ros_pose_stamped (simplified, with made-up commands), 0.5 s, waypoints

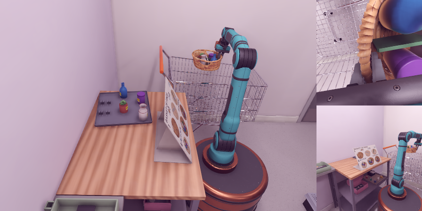R 293 -565 995, 10 6 -99, 88 47 12, 11. Base. Camera 50 1181 1692, 34 -74 -58, -90 -43 3
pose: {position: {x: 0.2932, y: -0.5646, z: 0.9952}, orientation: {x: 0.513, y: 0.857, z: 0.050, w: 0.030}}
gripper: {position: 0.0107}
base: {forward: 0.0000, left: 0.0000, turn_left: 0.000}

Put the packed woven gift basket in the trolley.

pose: {position: {x: 0.2932, y: -0.5586, z: 0.8179}, orientation: {x: 0.512, y: 0.855, z: 0.074, w: 0.037}}
gripper: {position: 0.0060}
base: {forward: 0.0000, left: -0.0001, turn_left: 0.000}
